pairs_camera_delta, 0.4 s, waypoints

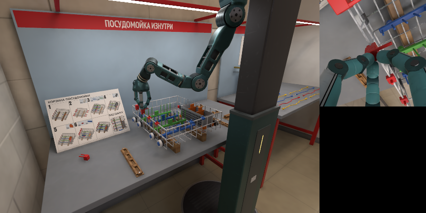R -101 -1 895, 2 94 34, 88 14 -45, 4, tips 0 -7 153, 13 8 153, -7 4 153. Base. Camera 505, -4 -94 -34

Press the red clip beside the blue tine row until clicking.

position x=+1 y=+20 z=+9 rotation rx=+0.0 ry=+0.4 rz=-0.9 grip=-4 thumb thumb_x=+0 thumb_y=+3 thumb_z=-2 index index_x=-6 index_y=-4 index_z=-1 middle middle_x=+3 middle_y=-2 middle_z=-1 | base forward=+0 left=+0 turn_left=+0.0
